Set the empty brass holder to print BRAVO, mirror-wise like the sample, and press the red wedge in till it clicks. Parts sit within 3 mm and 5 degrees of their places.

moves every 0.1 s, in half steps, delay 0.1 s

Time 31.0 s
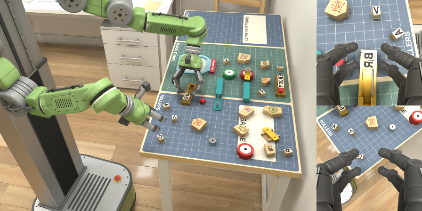C543 R490682434542578547575499434034t518474646i518525646m482525646r482475646e392653427 L519710496482580443405500530037t518526647i518473647m482473647r482527646e457635526

R516498604504440499500 L512408514504478499500
R514500606504440499500 L519402524508464500500
R513502604503442500500 L529412534511452500500
R516502604503442500500 L535432539513444501500
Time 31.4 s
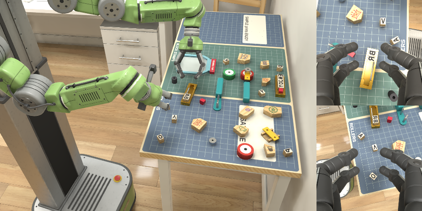C543 R492683453522577560594500466036t518474647i518526647m482526647r482474647e402651427 L523692500494583444401500511037t518526647i518473647m482473647r482527646e451631527

R516504604503440500500 L537456542514438503500
R516506604501440499500 L540472542514438503500
R514508597501446499500 L542484543514438503500
R513510587503452500500 L540492545514438505500
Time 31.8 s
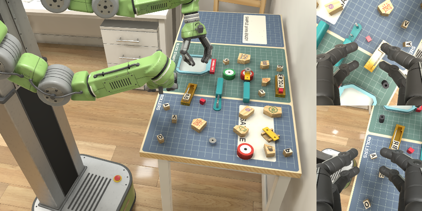C543 R495684478492576564599500513036t518474647i518526647m482526647r482474647e423644432 L533684511517589457408500462037t518526647i518473647m482473647r482527646e445627527

R508514566503462500500 L539496543513438507500
R505516547501472499500 L539498543511438508500
R500510523e521486512 L537500545513438510500e527498498
R497502506500496500500 L537500545511438511500
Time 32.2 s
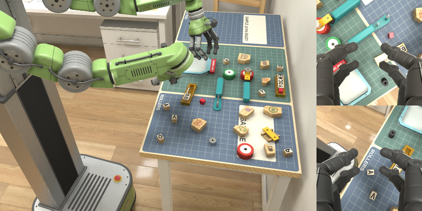C543 R497687489478576562594500533036t518474647i518526647m482526647r482474647e433639437 L541684520526593473430499429037t518526647i518473647m482473647r482527646e447626527

L539498546510438513500
L539500546507438513500
L540500547507436513500
L539498549506438514500
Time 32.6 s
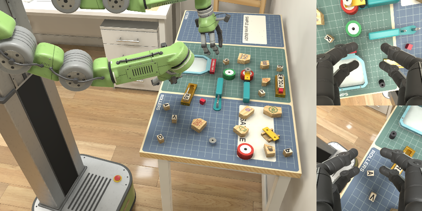C543 R496687489478576562594500534036t518474647i518526647m482526647r482474647e434639438 L550685530525596491468499405037t518526647i518473647m482473647r482527646e456623527

L535486548503442514500
Re503496500 L529478545502446513500e561468512
L522476535500456508500e550480512
R496498499e503498500 L515480525500468506500e538488509
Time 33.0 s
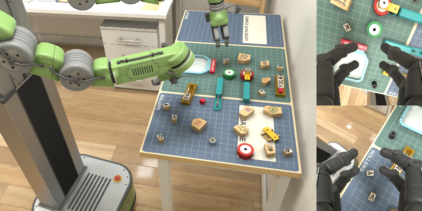C543 R497687489478576562594500534036t518474647i518526647m482526647r482474647e434638438 L558682541516599501509499400037t518526647i518473647m482473647r482527646e469616530

Re504494501 L506486514501482504500e526492505
hold
hold
L497498497
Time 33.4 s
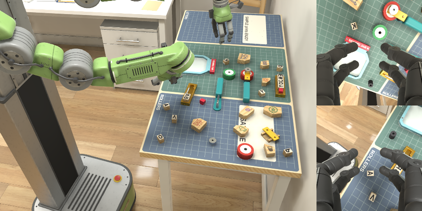C543 R497687489478576562594500534036t518474647i518526647m482526647r482474647e434638438 L559681544513599503521500402037t518526647i518473647m482473647r482527646e474615531

hold
hold
R499498499
R499498496
hold
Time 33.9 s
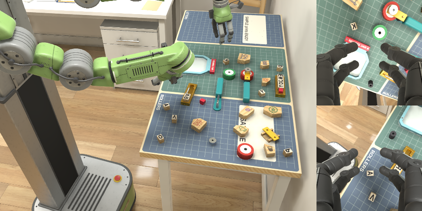C543 R497687489478576562594500534036t518474647i518526647m482526647r482474647e434638438 L559681543514599503520500402037t518526647i518473647m482473647r482527646e474615531

hold
Re500514500
hold
R497502500 L496502499
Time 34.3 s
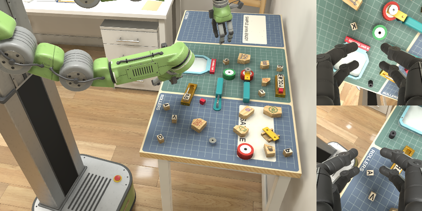C543 R497687489478576562594500534036t518474647i518526647m482526647r482474647e434639438 L559680543514599503520500402037t518526647i518473647m482473647r482527646e474615531

R497514500e503522500 L496514499e503516500
R496532499e500540500 L496530499e501534501
R497546497e503554500 L497546500e504550501
R499552499e503550500 L499552499e504552501
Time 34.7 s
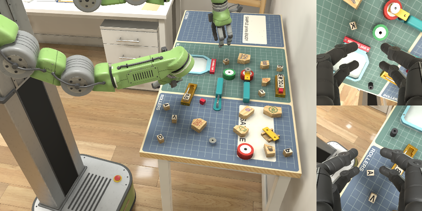C543 R497692489478576562594500534036t518474647i518526647m482526647r482474647e434644438 L559685543514599503520500402037t518526647i518473647m482473647r482527646e474618531

R499558499e503548500 L499558499e504552501
R497552500e503546500 L497552497e503548500
R496544499e503546500 L496542499e503546500
R496532499e503544500 L496530499e503540500
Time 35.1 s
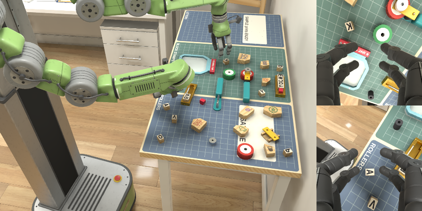C543 R497704489478576562594500534036t518474647i518526647m482526647r482474647e434654438 L559698543513599503520500402037t518526647i518473647m482473647r482527646e474629531

R496518499 L497516500e504524501
hold
R499498499
L496498499
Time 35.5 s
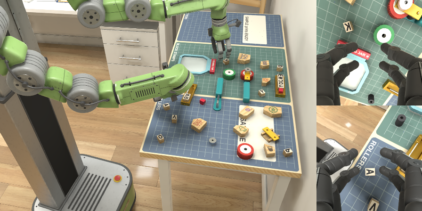C543 R497707489478576562594500534036t518474647i518526647m482526647r482474647e434661438 L559701544514599503520500402037t518526647i518473647m482473647r482527646e474635531

hold
Rt500501500i500499500m500499500r500501500
R499512499t500502500i500497500m500497500r500503500
R499532499t500506499i500491498m500491498r500509498
R497540497t500502500i500498500m500498500r500502500
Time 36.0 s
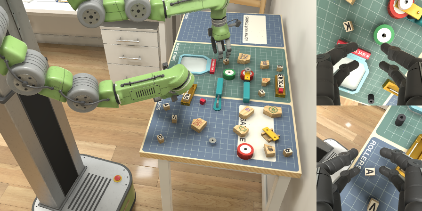C543 R497710489478576562594500534033t518476646i518524646m482524646r482475647e434661438 L559701544514599503520500402037t518526647i518473647m482473647r482527646e474635531

R497536497
R499528499
R499522499
R499512499
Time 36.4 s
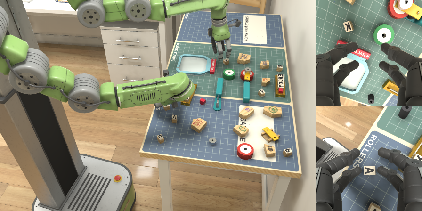C543 R497716489477575562594500534029t518477646i518523646m482523646r482477646e435661438 L559701544514599503520500402037t518526647i518473647m482473647r482527646e474635531

hold
hold
hold
Rm500496501r500504501
hold
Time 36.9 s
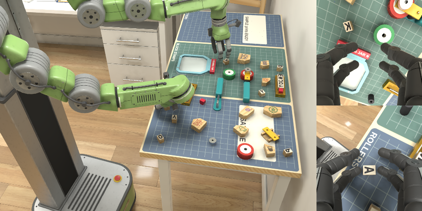C543 R497718488478576562594500534030t518477646i518523646m482523646r482477647e435661438 L559701544514599503520500402037t518526647i518473647m482473647r482527646e474635531

Rm500496500r500504500
Rm500494499r500506499
hold
Rm500495499r500506499
Rm500495499
Rm500494499r500506499
Rr500506499
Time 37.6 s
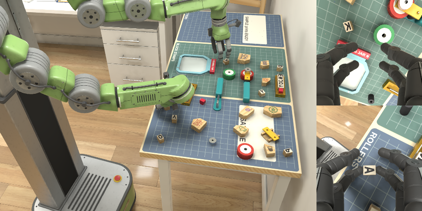C543 R497718488478576562594500534030t518477646i518523646m482518648r482482648e435661438 L559701544514599503520500402037t518526647i518473647m482473647r482527646e474635531

Rr500507498
Rm500492498r500508497
hold
R496496499
R496482499501502499500
R499464499
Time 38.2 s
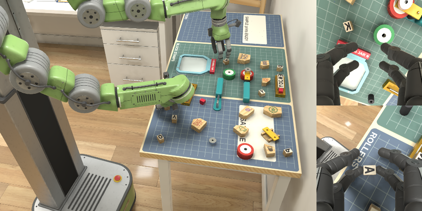C543 R497718488478576562594500534030t518477646i518523646m482518648r482482647e435661438 L559701544514599503520500402037t518526647i518473647m482473647r482527646e474635531

R504448504500506500500
R514440511500514500500
R533446526500528500500
R552456539500544500500
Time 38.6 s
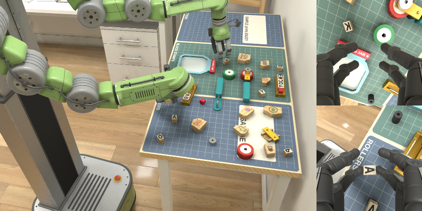C543 R499709490482576563596500528030t518477646i518523646m482518648r482482647e433661438 L559701543514599503520500402037t518526647i518473647m482473647r482527646e474635531

R564472546500552500500
R566490547501556499500
R562508546501554499500
R554518539501546499500
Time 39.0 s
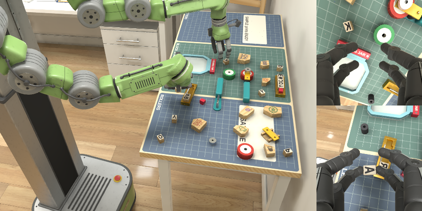C543 R514703500507576565599500489030t518477646i518523646m482518648r482482647e434660442 L559701544514599503520500402037t518526647i518473647m482473647r482527646e474635531

R539528526501534499500
R524530515500522497500
R509522506499512499500
R501506501
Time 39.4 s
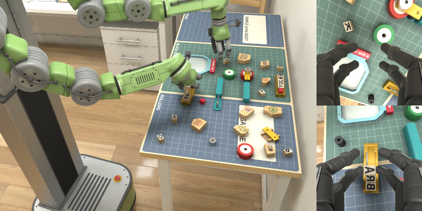C543 R522708505520575563595501469030t518477646i518523646m482518648r482482647e435660444 L559701544514599503520500402037t518526647i518473647m482473647r482527646e474635531

R496502499
hold
hold
hold
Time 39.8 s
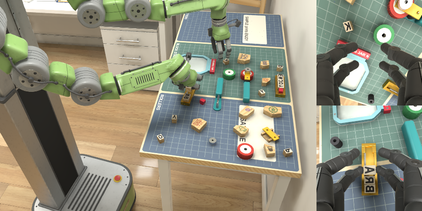C543 R522709506522576562594500467030t518477646i518523646m482518648r482482647e434660445 L559701543514599503520500402037t518526647i518473647m482473647r482527646e474635531

R496508499501502499500
R494516500
R494520500500502500500
R497516500
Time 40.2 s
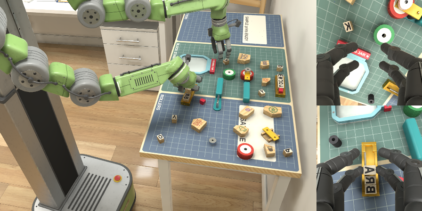C543 R522712506522575562594500466030t518477646i518523646m482518648r482482647e434661445 L559701544514599503520500402037t518526647i518473647m482473647r482527646e474635531

R499512499
R497506497
R497504497
R499504499
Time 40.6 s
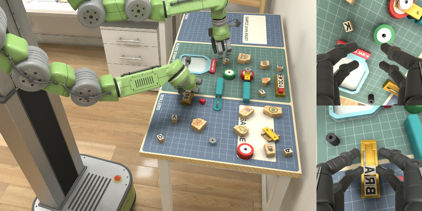C543 R522714506523575562594500466030t518477646i518523646m482518648r482482647e434661445 L559701544514599503520500402037t518526647i518473647m482473647r482527646e474635531

R499504499
R497504497
R496504496
R496502496
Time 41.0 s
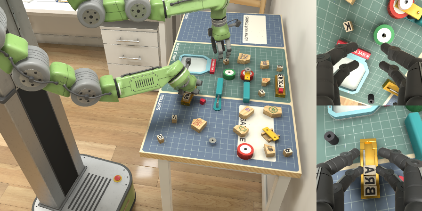C543 R522716505523575562594500466030t518477646i518523646m482518648r482482647e434661445 L559701544514599503520500402037t518526647i518473647m482473647r482527646e474635531

R496502496
R497502497
hold
hold
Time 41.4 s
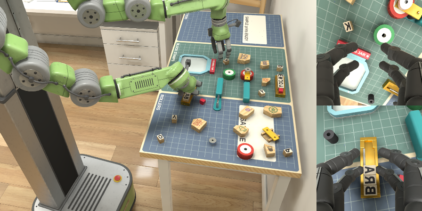C543 R522716505523575562594500466030t518477646i518523646m482518648r482482647e434661444 L559701544514599503520500402037t518526647i518473647m482473647r482527646e474635531

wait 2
Rm500498499r500502500
Rm500499500r500501500
Rt500499500i500501500m500501500r500499500
Rt500498500i500502500m500502500r500499500
Rt500497500i500503500m500502500r500498500
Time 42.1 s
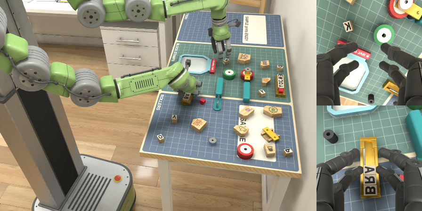C543 R522716505523575562594500466031t518477646i518523646m482520648r482481648e434661444 L559701544514599503520500402037t518526647i518473647m482473647r482527646e474635531

Rt500496500i500504500m500503500r500497500
Rm500505499r500495499
Rt500499500i500501500m500507499r500493499
Rt500501500m500505499r500495499
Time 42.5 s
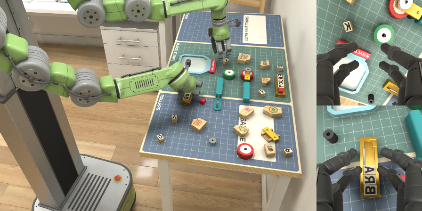C543 R522716505523575562594500466039t518472647i518527647m482525647r482476647e434661444 L559701544514599503520500402037t518526647i518473647m482473647r482527646e474635531

Ri500499500m500502499
R496488499
R496470499
R493454490500510500500
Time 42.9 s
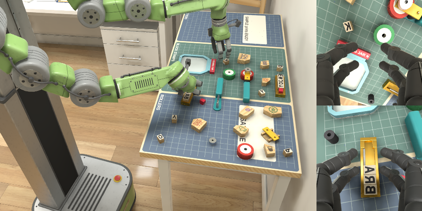C543 R522714505523575562594500466037t518474647i518526647m482527646r482473647e433661444 L559701544514599503520500402037t518526647i518473647m482473647r482527646e474635531

R488444478500526500500
R481450462500540500500
R477462452500554500500
R472478445500562500500
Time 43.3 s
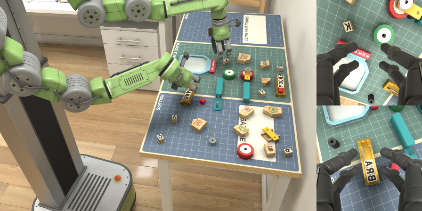C543 R520705499535576555584500446037t518474647i518526647m482527646r482473647e426665442 L559701544513599503520500402037t518526647i518473647m482473647r482527646e474635531

R474488444501564499500
R475494442501564499500
R474498444500564500500
R474502444500564500500
